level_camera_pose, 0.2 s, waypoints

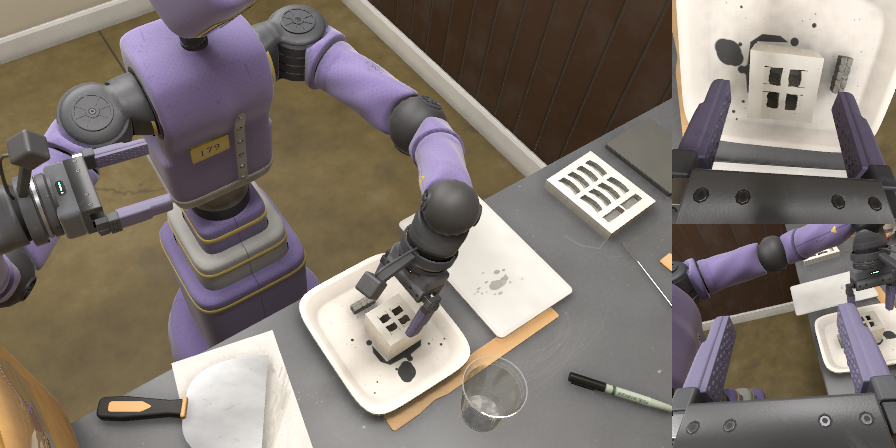R -197 497 421, 88 10 46, 45 8 -89, 68. L 75 732 396, -29 94 -19, -56 0 83, 68. Camera 835, 0 81 59, 100 0 0
R451624355588510546545508411068 L519683349471594481444500583068

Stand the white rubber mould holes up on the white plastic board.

L519684349471594481444500583068
